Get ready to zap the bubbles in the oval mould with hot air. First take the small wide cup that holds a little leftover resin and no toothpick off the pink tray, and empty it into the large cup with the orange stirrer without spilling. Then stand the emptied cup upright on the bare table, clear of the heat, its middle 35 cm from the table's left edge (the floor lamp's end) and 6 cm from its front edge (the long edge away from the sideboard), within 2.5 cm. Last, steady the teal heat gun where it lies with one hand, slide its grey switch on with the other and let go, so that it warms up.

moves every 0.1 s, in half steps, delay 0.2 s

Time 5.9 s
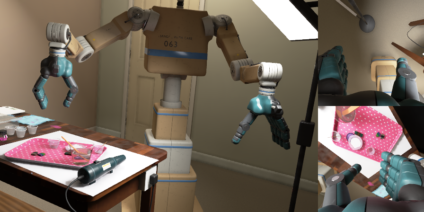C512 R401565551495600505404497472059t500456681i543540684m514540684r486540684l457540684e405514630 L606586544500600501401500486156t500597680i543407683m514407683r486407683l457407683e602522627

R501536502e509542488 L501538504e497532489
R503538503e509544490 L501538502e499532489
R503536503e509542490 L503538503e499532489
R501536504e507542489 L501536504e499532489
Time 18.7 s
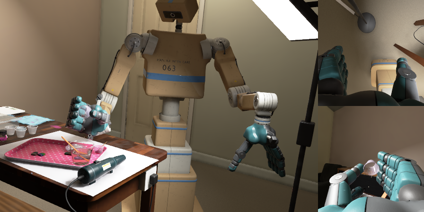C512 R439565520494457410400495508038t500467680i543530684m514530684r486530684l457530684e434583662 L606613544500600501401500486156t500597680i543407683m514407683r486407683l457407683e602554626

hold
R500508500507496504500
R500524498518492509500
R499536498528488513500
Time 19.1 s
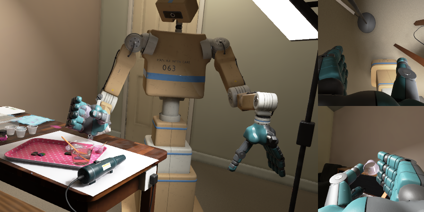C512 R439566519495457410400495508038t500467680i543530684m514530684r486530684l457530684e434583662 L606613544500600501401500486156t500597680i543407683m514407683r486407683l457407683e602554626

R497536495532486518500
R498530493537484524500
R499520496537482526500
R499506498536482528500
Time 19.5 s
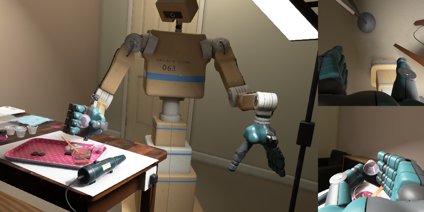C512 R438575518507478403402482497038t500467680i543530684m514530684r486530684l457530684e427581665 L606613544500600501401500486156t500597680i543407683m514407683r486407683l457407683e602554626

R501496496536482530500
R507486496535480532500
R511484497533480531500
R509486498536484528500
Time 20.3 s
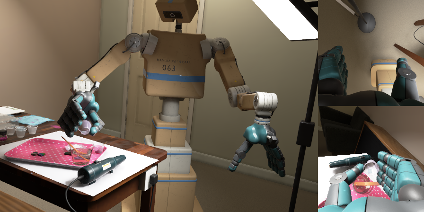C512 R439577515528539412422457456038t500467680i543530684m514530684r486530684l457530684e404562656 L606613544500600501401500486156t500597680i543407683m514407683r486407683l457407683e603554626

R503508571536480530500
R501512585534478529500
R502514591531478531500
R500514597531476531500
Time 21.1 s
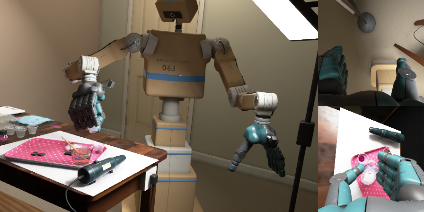C512 R439584549519585452462461416038t500467680i543530684m514530684r486530684l457530684e392546654 L606613544500600501401500486156t500597680i543407683m514407683r486407683l457407683e603554626

R499512603527474523500
R496516604527474523500
R496518604528474521500
R495522602526474519500
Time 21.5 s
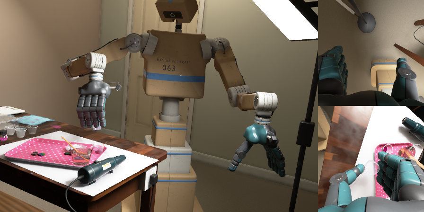C512 R438587572509596472486473405038t500467680i543530684m514530684r486530684l457530684e388543658 L606613544500600501401500486156t500597680i543407683m514407683r486407683l457407683e603554626

R496526598525474517500
R497534578520480511500
R499540553515488508500
R501538529509494504500
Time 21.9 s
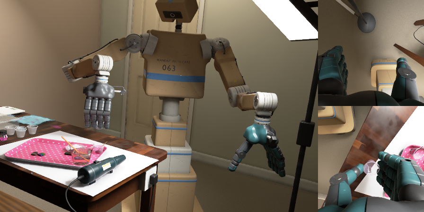C512 R437593593498599490508490401038t500467680i543530684m514530684r486530684l457530684e388545663 L606613544500600501401500486156t500597680i543407683m514407683r486407683l457407683e603554626

R503532513
R501526504
R501522502
R501510502
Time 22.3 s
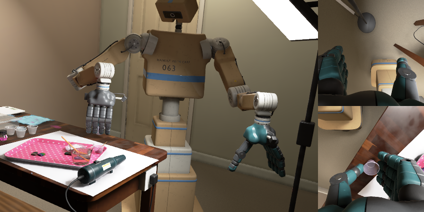C512 R437602598496600495512496401038t500467680i543530684m514530684r486530684l457530684e394556668 L606613544500600501401500486156t500597680i543407683m514407683r486407683l457407683e603554626

R501500502
R500496502500500500500
hold
hold
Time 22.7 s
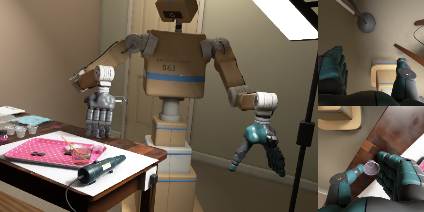C512 R437604599496600495512496401038t500467680i543530684m514530684r486530684l457530684e397559670 L606613544500600501401500486156t500597680i543407683m514407683r486407683l457407683e602554626

hold
hold
R501496502
hold
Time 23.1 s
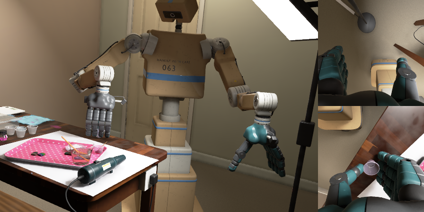C512 R437604598496600495512496401038t500467680i543530684m514530684r486530684l457530684e397559670 L606613544500600501401500486156t500597680i543407683m514407683r486407683l457407683e602554626

hold
hold
Rt500501500i500499500m500501500r500499500l500499500
Rt500501500i500499500m500501500r500499500l500499500
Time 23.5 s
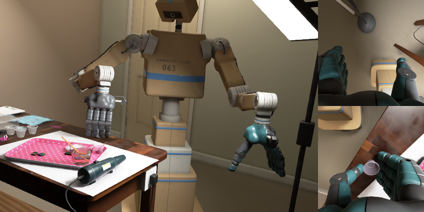C512 R437604598496600495512496401038t500467680i543530684m514530684r486530684l457530684e397559670 L606613544500600501401500486156t500597680i543407683m514407683r486407683l457407683e602554626

Rt500499500i500501500r500501500l500501500
Rt500498500i500502500m500502500r500502500l500502500
Rt500497500i500503500m500503500r500503500l500503500
Rt500497500i500503500m500503500r500503500l500503500
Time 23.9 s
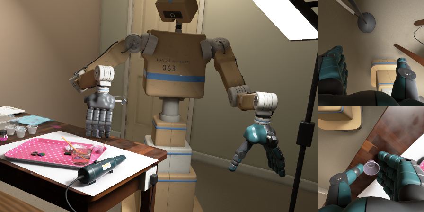C512 R437604598496600495512496401039t500466681i543531684m514531684r486531684l457531684e397559670 L606613544500600501401500486156t500597680i543407683m514407683r486407683l457407683e602554626

Rt500492500i500508500m500508500r500508500l500508500
hold
Ri500505500m500505500r500505500l500505500
hold
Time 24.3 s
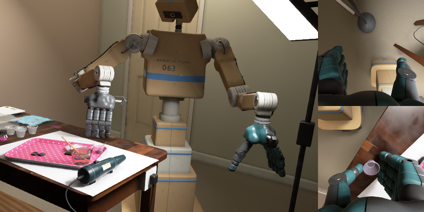C512 R437604598496600495512496401049t500462681i543537684m514537684r486537684l457537684e397559670 L606613544500600501401500486156t500597680i543407683m514407683r486407683l457407683e602554626

hold
hold
hold
hold
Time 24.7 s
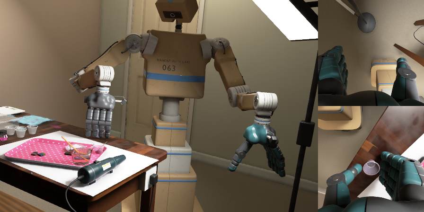C512 R437604598496600495512496401056t500458681i543540684m514540684r486540684l457540684e397559670 L606613544500600501401500486156t500597680i543407683m514407683r486407683l457407683e602554626

hold
hold
R500496500
hold
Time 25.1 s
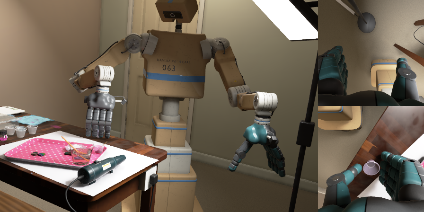C512 R437604598496600495512496401056t500458681i543540684m514540684r486540684l457540684e397559670 L606613544500600501401500486156t500597680i543407683m514407683r486407683l457407683e602554626

hold
hold
R500484500t500498500i500502500m500502500r500502500l500502500 L489494495497508503500t500498500i500502500m500502500r500502500l500502500
R500470498t500492500i500507500m500507500r500507500l500507500 L472490487494518507500t500492500i500508500m500508500r500508500l500508500
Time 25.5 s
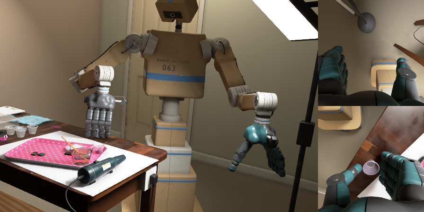C512 R437604598496600495512496401056t500458681i543540684m514540684r486540684l457540684e397559670 L606613544500600501401500486156t500597680i543407683m514407683r486407683l457407683e602554626

R499458496t500487500i500513500m500513500r500513500l500513500 L451480473489534512500t500488500i500512500m500512500r500512500l500512500
R500450492498502500500t500483500i500517500m500517500r500517500l500517500 L434472461483548516500t500489500i500512500m500512500r500512500l500512500
R500434477496506499500t500480500i500518500m500518500r500518500l500518500 L418462450479560517500t500490500i500511500m500511500r500511500l500511500
R496420458494510499500t500479500i500519500m500519500r500519500l500519500 L404456447473566518500t500490499i500511500m500511500r500511500l500511500
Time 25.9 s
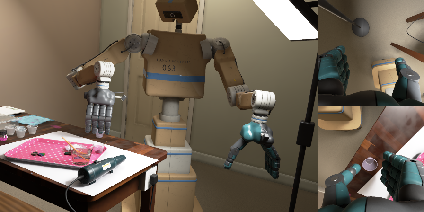C512 R436598597496600495512496401071t500451681i543548684m514548684r486548684l457548684e394554667 L597611539493600496400493505146t500588681i543416684m514416684r486416684l457416684e601554625

R493418430490516498500t500482500i500515500m500515500r500515500l500515500 L396446447468568519500t500490500i500511500m500511500r500511500l500511500
R491426411487522495500 L397442451467568516500t500490500i500511500m500511500r500511500l500511500
R490434401483524494500 L398438454463566515500t500490500i500511500m500511500r500511500l500511500
R487440398481526493500 L397434458461564515500t500490500i500511500m500511500r500511500l500511500
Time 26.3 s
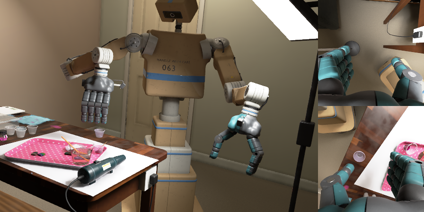C512 R435582585497599490502490401112t500431681i543568684m514568684r486568684l457568684e388542656 L576601526474595484417487555122t500577681i543429684m514429684r486429684l457429684e596549620

R485442397479530493500 L400430464460562513500t500490500i500511500m500511500r500511500l500511500
R485442397480530491500 L399426468456560512500t500490500i500511500m500511500r500511500l500511500
R484442399480530491500 L400424471454556511500t500490500i500511500m500511500r500511500l500511500
R482440399480532491500 L403422476454554511500t500490500i500512500m500512500r500512500l500512500
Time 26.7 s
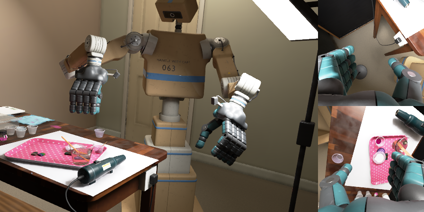C512 R432569561500597478480478405119t500426681i543571684m514571684r486571684l457571684e392538643 L553587516455586475455503589100t500567681i543442684m514442684r486442684l457442684e590543616

R482438399480532489500 L406416480452552509500t500490500i500512500m500512500r500512500l500512500
R482438399481534487500 L405414482449550508500t500490500i500512500m500512500r500512500l500512500
R482436401481536487500 L406412487447546507500t500489500i500512500m500512500r500512500l500512500
R483434403483536487500 L412412490447542507500t500489500i500513500m500513500r500513500l500513500
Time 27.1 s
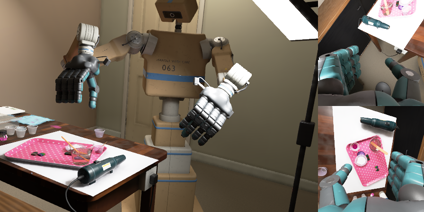C512 R428557538502594465456470416119t500426681i543571684m514571684r486571684l457571684e398535630 L531570510438572469492534594076t500557681i543455684m514455684r486455684l457455684e584537613

R487432404483536485500 L415410495447540507500t500489499i500513499m500513499r500513499l500513499
R491430403484536483500 L418410500445538507500t500488499i500513499m500513499r500513499l500513499
R495428406485538484500 L419408502443536506500t500488500i500513500m500513500r500513500l500513500
R501424407488538483500 L420408505443532506500t500488500i500512500m500512500r500512500l500512500
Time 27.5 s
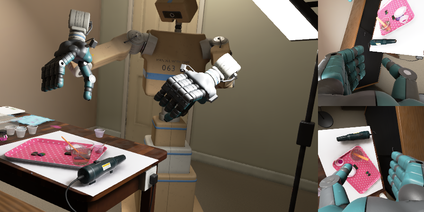C512 R425542516502589455431469435119t500426681i543571684m514571684r486571684l457571684e407529616 L511551506424555465518569570050t500546681i543470684m514470684r486470684l457470684e578532611

R513420408490540481500 L424408508441528506500t500488500i500506500m500506500r500506500l500506500
R526418414492540482500 L429410511443526504500t500487500i500505500m500505500r500505500l500505500
R541416426494538484500 L439416514448520503500t500487500i500503500m500503500r500503500l500503500
R552420439495534486500 L451430516456516503500t500487500
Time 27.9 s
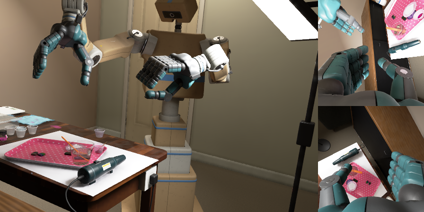C512 R425526495502586449411479460119t500426681i543571684m514571684r486571684l457571684e422517601 L492532506414536464527592528026t500534681i543482683m514482683r486482683l457482683e571526609

R553434462498526491500 L466450514468510504500t500498499
R546450481499518496500 L481466512481506503500t500494497i500504499m500504499r500504499l500504499
R528474495500510500500 L491484512489504501500t500495500i500501500m500501500r500501500l500501500
Lt500496500
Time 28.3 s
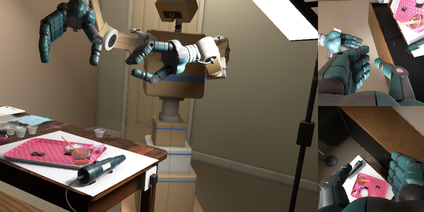C512 R435511483500586449403489481119t500426681i543571684m514571684r486571684l457571684e440496590 L482519506410524464527596498013t500524680i543485683m514485683r486485683l457485683e567521609

hold
hold
Lt500494498i500502499m500502499r500502499l500502499
R504500509 L504500509t500501500i500499500m500499500r500499500l500499500
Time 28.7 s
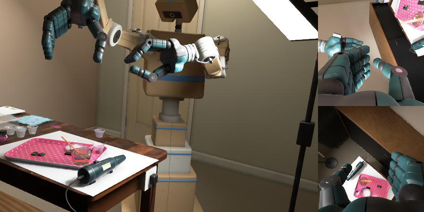C512 R437509481498586449402488483119t500426681i543571684m514571684r486571684l457571684e444491589 L481518507409523465527596494008t500520680i543486683m514486683r486486683l457486683e566521608

R504510509e509500498 L504508509t500497499i500501500m500501500r500501500l500501500e497492495
R502520507e509512496 L504518509t500494498i500502499m500502499r500502499l500502499e498506493
R500532506e510520494 L502528509502500500500i500503499m500503499r500503499l500503499e498518493
R503536505e508528494 L502534507i500502499m500502499r500502499l500502499e498526493
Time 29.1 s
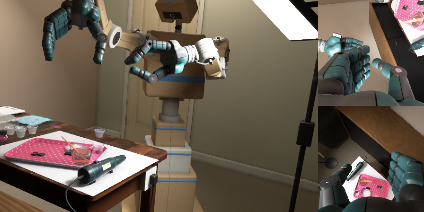C512 R437511482498586449402488483119t500426681i543571684m514571684r486571684l457571684e444493589 L482520507409523465526596494006t500518679i543486683m514486683r486486683l457486683e566522609

R502540507e506538493 L502540509t500503502i500497501m500497501r500497501l500497501e498532493
R502548507e504546493 L502548509e498536493
R502550507e504546493 L502548509i500497501m500497501r500497501l500497501e498538493
R502546507e506542493 L502544509e498536493
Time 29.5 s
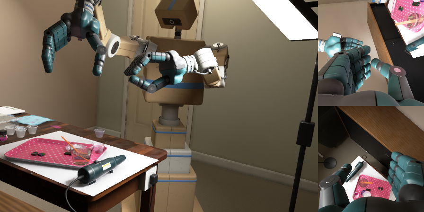C512 R437520481498586449402488484119t500426681i543571684m514571684r486571684l457571684e443503589 L482529506409523465526596495002t500515678i543487683m514487683r486487683l457487683e566532608

R502536507e506532493 L502534509e498530491
R502534507e506532491 L502534507e498528491
R502536507e506534491 L502538507e498532491
R503538505e506534491 L502538507e499534489
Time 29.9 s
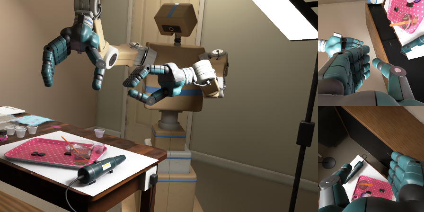C512 R437531481498586449402488483119t500426681i543571684m514571684r486571684l457571684e442515588 L481539507409523465526596495006t500518680i543486683m514486683r486486683l457486683e566544608

R501538504e506536491 L502538507e498534491
R500536506e506536491 L502536507e498534491
R502534507e506536491 L502534507e499534489
R503534505e507536489 L502534507e499534489
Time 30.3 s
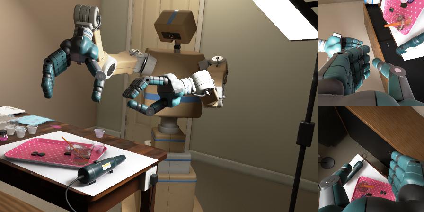C512 R437540481498586449402488484119t500426681i543571684m514571684r486571684l457571684e441526587 L482549506409523465526596495006t500518680i543486683m514486683r486486683l457486683e566555607

R503538505500500500500e507538489 L502536507e499536489
R503538505e505538489 L502536507e499536489
R501536504e505538489 L500536506e499536489
R501534504e504538491 L501536504500500500500e499536489
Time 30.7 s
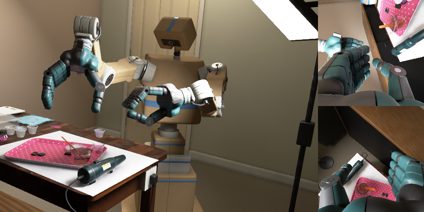C512 R437549481498586449402488483119t500426681i543571684m514571684r486571684l457571684e440536585 L482557507409523465526596495006t500518680i543486683m514486683r486486683l457486683e567566606

R501534504e505540489 L500534506e499536489
R501536504e505540489 L502536507e500538490
R503534505e505538489 L503534505e500536490
R503534505e505540489 L501534504e500536490
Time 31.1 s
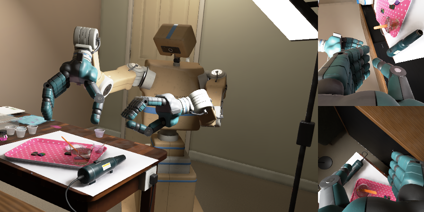C512 R437558481498586449402488484119t500426681i543571684m514571684r486571684l457571684e438547584 L482566507409523465527596495006t500518680i543485683m514485683r486485683l457485683e567577605

R501534504e503540488 L501532504e499538487
R501536504e503542488 L501534504e499542487
R501536504e503544488 L503536505e500544490
R503536505e501544488 L502536507e500544490
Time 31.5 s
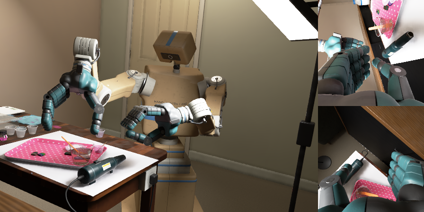C512 R437566481498586449402488484119t500426681i543571684m514571684r486571684l457571684e437557582 L482575507409523465527596495006t500518680i543485683m514485683r486485683l457485683e567588604

R503532505e501542488 L500532506e499540489
R501530504e501542488 L500532506e499540487
R501526504e503538486 L501526504e500538485
R503518505e503532486 L501520504e500534485
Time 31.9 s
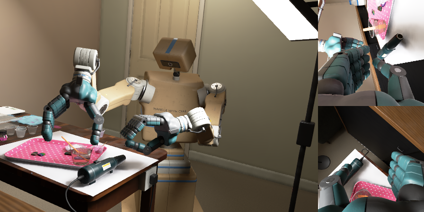C512 R437575482498586449402488484119t500426681i543571684m514571684r486571684l457571684e435568581 L482583507409523465527596495006t500518680i543485683m514485683r486485683l457485683e566600603

R501508504e504520491 L501508504e501520488
R500500506
R500494506498500500500 L500494506498500500500
hold
